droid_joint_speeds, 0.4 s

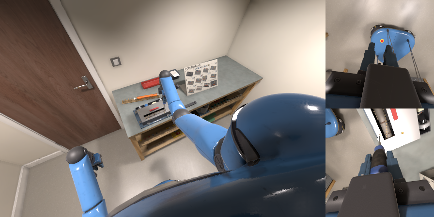R joints 12 42 60 0 -102 -87, 658 -334 1069, 0 1 -100, 97 -25 0, 30. L joints 3 -3 114 0 -111 -3, 411 230 1003, 1 0 -100, 0 -100 0, 22. Torso joints 844. Base. Head -27 52. Camera 98 -34 1763, 55 -28 -79, -45 -89 0

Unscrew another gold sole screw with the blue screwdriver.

[-0.01, 0.01, -0.02, -0.01, 0.01, 2.01, 1.00, 0.00, 0.00, 0.00, 0.00, 0.00, 0.00, 0.77, 0.000, 0.000, 0.000, 0.000, 0.00, 0.00]
